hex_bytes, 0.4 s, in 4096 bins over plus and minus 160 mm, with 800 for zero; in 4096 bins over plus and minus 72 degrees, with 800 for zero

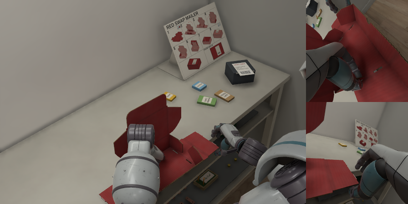R 268 1144 1228, -32 86 40, -3 -43 90, 60, tips 22 18 153, 29 98 154, 6 98 154. L -42 1124 1042, -41 91 -2, -65 -31 -70, 65, tips 18 -34 155, 29 -51 145, 6 -186 130. Base. Camera 1154, 0 60 80, 100 0 0

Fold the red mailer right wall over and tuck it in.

92190D6888598648057F9800800800800800800800800800800800800800800800949800800800800800800800800800800800800
